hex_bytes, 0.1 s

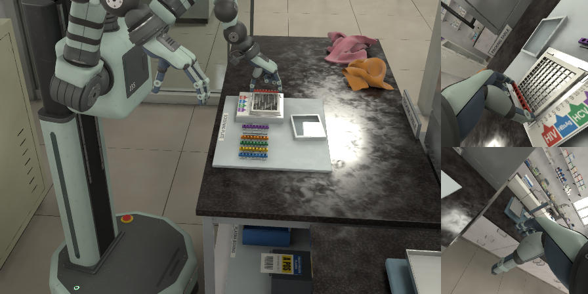R -80 449 901, 0 100 0, 95 0 -31, 81, tips 13 -10 103, 18 89 104, 3 90 105, -11 90 102. L 134 735 1487, 0 100 0, -100 0 10, 50, tips 13 3 104, 13 -83 105, 5 -36 58, -8 -34 52. Base. Camera 797, 0 54 84, 100 1 0

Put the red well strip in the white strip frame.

800800800800800800000800800800800800800800800800800800800800800800800800800906800800800800800800800800800800800800800800800
